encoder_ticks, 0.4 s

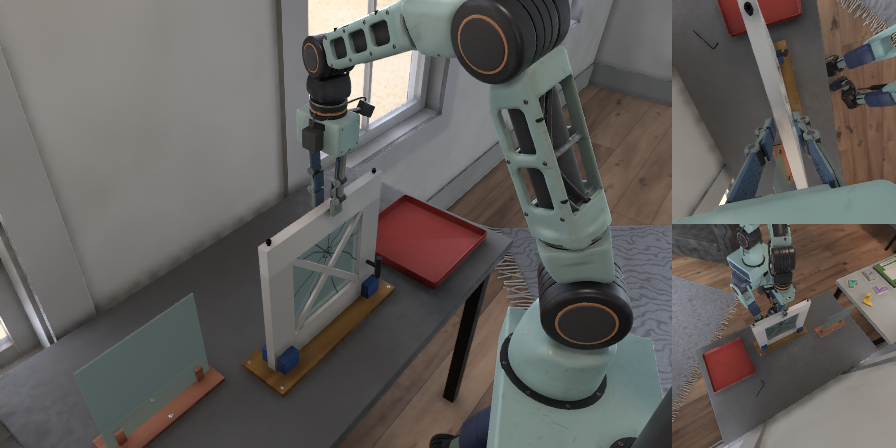R joints -4 22 -38 100 15 62 72, 453 -209 351, 0 -1 -100, -93 36 -1, 32. Torso joints 383. Base. Camera 191 581 934, 23 -76 -61, -95 -31 2
2004,2301,1619,3186,2218,2759,2869,32,383,0,0,2048

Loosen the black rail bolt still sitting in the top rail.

2010,2316,1626,3201,2229,2731,2860,32,383,0,0,2048
